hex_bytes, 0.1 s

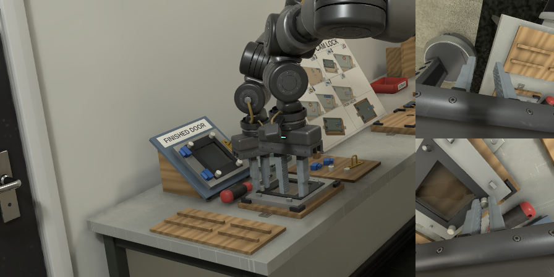R 66 522 1451, 0 100 0, -93 0 -36, 13. L 113 440 1178, 0 100 0, -79 0 62, 31. Base. Camera 560, -3 27 96, 99 11 0

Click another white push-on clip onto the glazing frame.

801800826800800800FFF800800800800800800B87800800800
